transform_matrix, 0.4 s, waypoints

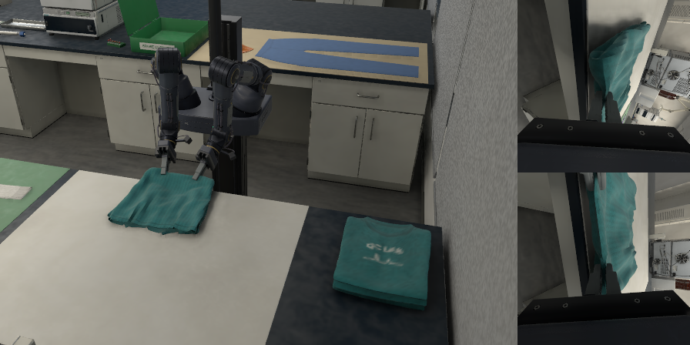R 471 -61 40, 84 20 -50, 51 0 86, 7. L 473 73 40, 84 -22 -50, 51 -1 86, 5. Base. Camera 2052 734 1128, -82 -21 -53, -25 97 0
right matrix: -0.172 0.507 0.844 0.471 0.979 -0.004 0.202 -0.061 0.106 0.862 -0.496 0.040; gripper: 0.007
left matrix: 0.191 0.509 0.839 0.473 0.976 -0.008 -0.217 0.073 -0.104 0.860 -0.499 0.040; gripper: 0.005
base: 0.000 0.000 0.000

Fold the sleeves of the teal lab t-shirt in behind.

right matrix: -0.170 0.528 0.832 0.487 0.980 -0.002 0.201 -0.062 0.108 0.849 -0.517 0.067; gripper: 0.006
left matrix: 0.182 0.525 0.831 0.488 0.977 -0.003 -0.212 0.073 -0.109 0.851 -0.514 0.067; gripper: 0.000
